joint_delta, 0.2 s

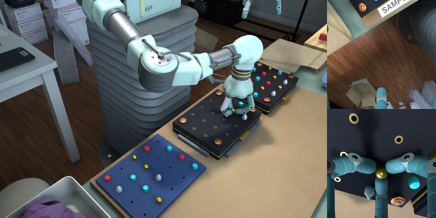R joints 72 14 -85 91 -144 110 134, 486 -14 64, 0 0 -100, 8 100 0, 17, tips 0 -17 132, 14 7 132, -15 8 132. L joints 105 65 -80 131 -116 130 -68, 343 296 304, 0 0 -100, 0 -100 0, 142, tips 0 82 147, 71 -41 147, -71 -41 147. Torso joints 334. Base. Camera 796 -679 661, -53 55 -64, 72 70 1

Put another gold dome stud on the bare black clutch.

R504500501502502503500502t500500500i501501500m499500500 B500500500
